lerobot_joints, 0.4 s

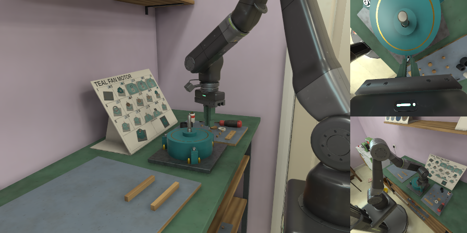R joints 25 33 92 0 55 -84, 448 -253 102, -1 0 -100, 86 -51 0, 10. Torso joints 454. Base. Camera 187 648 403, 39 -88 -28, -92 -40 -3
{"j1.pos": 24.8, "j2.pos": 32.7, "j3.pos": 92.1, "j4.pos": -0.5, "j5.pos": 55.2, "j6.pos": -83.9, "grip.pos": 9, "t1.pos": 454.0, "forward.pos": 0.0, "left.pos": 0.0, "turn_left.pos": 0.0}

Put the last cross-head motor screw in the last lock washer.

{"j1.pos": 24.9, "j2.pos": 33.1, "j3.pos": 92.4, "j4.pos": -0.5, "j5.pos": 54.5, "j6.pos": -83.9, "grip.pos": 0, "t1.pos": 454.1, "forward.pos": -0.1, "left.pos": 0.0, "turn_left.pos": 0.0}
